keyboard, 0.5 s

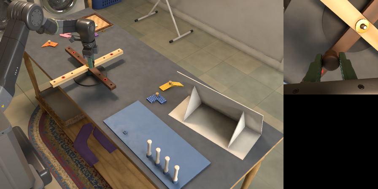R -269 977 1264, 1 100 -1, 9 1 100, 30. Camera 1128, 0 69 72, 100 0 0

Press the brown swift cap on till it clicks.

> a36 f3 w40 x10
